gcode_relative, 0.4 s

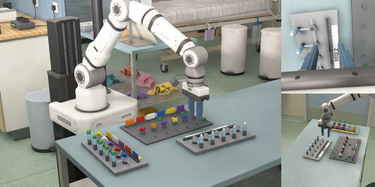R 645 81 965, 1 0 -100, -98 20 -1, 39. Base. Camera 1713 -1031 1604, -74 59 -34, 63 77 -3

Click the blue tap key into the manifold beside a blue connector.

G91 G1 X-62.0 Y37.0 Z0.2 A-0.1 B0.1 C41.0 S39.1
